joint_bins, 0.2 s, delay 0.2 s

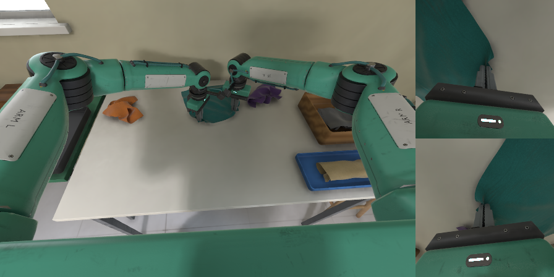R joints 86 22 -103 65 -88 77 -112, 722 -157 14, -1 -2 -100, 43 90 -3, 2. L joints 90 9 -111 69 98 -70 -60, 667 5 13, 0 0 -100, -87 49 1, 3. Torso joints 570. Head -3 53. Camera 128 -4 573, 60 -3 -80, -5 -100 0

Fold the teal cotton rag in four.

133 132 129 138 129 131 151 6 133 132 131 136 129 123 131 10 128 128 128
